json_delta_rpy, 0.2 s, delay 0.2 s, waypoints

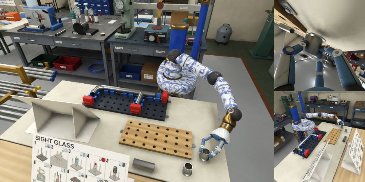R 741 251 52, 77 -43 -48, 49 87 0, 24, tips 0 -44 151, 9 3 147, -6 4 146. Base. Camera 1298 27 818, -77 -21 -60, -26 97 -1

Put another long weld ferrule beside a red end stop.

{"arm": {"position": {"x": -0.1, "y": 0.1, "z": 17.5}, "rotation": {"roll": 0.0, "pitch": -0.1, "yaw": 0.0}, "grip": 0.07, "thumb": {"thumb_x": 0.0, "thumb_y": 22.5, "thumb_z": -4.2}, "index": {"index_x": -7.0, "index_y": -15.0, "index_z": -7.4}, "middle": {"middle_x": 7.3, "middle_y": -15.5, "middle_z": -8.5}}}
